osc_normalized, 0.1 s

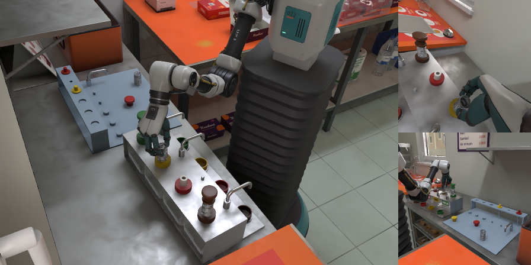R 580 -170 981, -6 22 -97, 100 4 -5, 27, tips 15 24 124, 24 65 125, 6 67 126, -10 43 56, -22 42 51. Base. Camera 1294 336 1834, -66 -35 -67, -53 85 7

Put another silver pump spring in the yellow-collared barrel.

[0.003, 0.000, -0.003, 0.000, 0.000, 0.000, 0.22, 0.000, -0.021, 0.000, 0.002, 0.021, 0.000, 0.000, 0.021, 0.000, 0.000, -0.007, 0.013, -0.001, -0.006, 0.013, 0.000, 0.000, 0.000]
